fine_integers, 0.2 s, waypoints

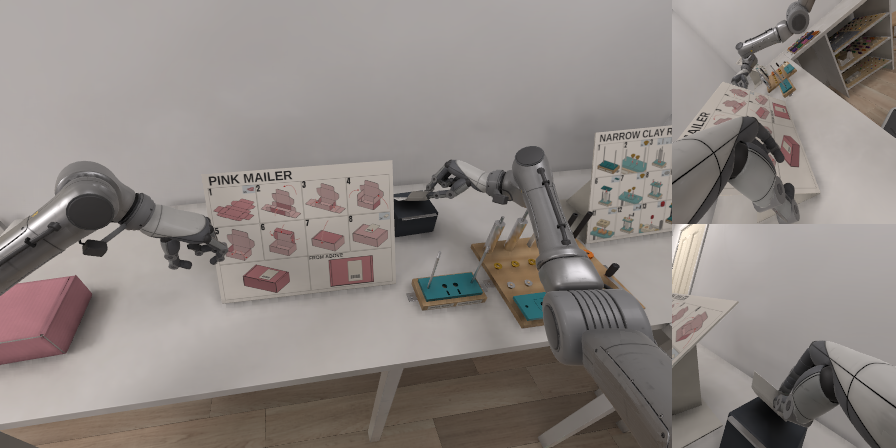R 842 -144 141, 11 62 -77, 67 53 52, 0, tips 18 45 132, 18 54 135, 7 49 68, -11 46 60. L 518 336 152, 5 2 -100, -40 92 0, 19, tips 16 -26 122, 17 -75 124, 7 -47 80, -11 -43 72. Base. Camera 139 12 644, 73 10 -67, 13 -99 0
84188,-14378,14086,-10789,-26188,-9905,0,1771,4457,13244,1814,5434,13514,665,4862,6771,-1076,4625,6019,51809,33635,15171,-6239,30231,161,1898,1564,-2581,12191,1745,-7520,12372,669,-4678,8001,-1101,-4340,7151,0,0,0

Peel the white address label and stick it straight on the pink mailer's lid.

84995,-14075,16553,-10357,-25385,-10645,0,1960,6957,12023,2495,2233,11648,666,4802,6794,-1074,4608,6032,51777,33641,15181,-6238,30230,152,1920,1544,-2560,12196,1743,-7535,12377,666,-4691,8060,-1053,-4341,7162,1,-8,-1
